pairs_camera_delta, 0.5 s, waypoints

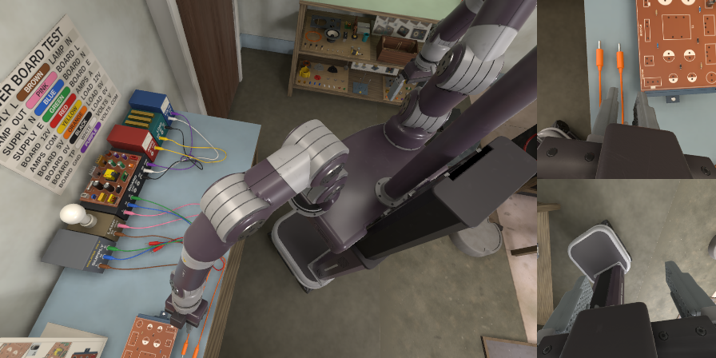R 491 -310 891, -3 44 90, 97 -20 13, 94. L -229 400 680, -22 79 57, -92 -37 15, 23. Base. Camera 872, 4 -44 -90

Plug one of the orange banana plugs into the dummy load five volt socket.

R: position x=+0 y=+0 z=+0 | L: position x=+21 y=+66 z=-15 rotation rx=-0.2 ry=-3.7 rz=-7.9 grip=+1 | base forward=+0 left=+0 turn_left=+0.0
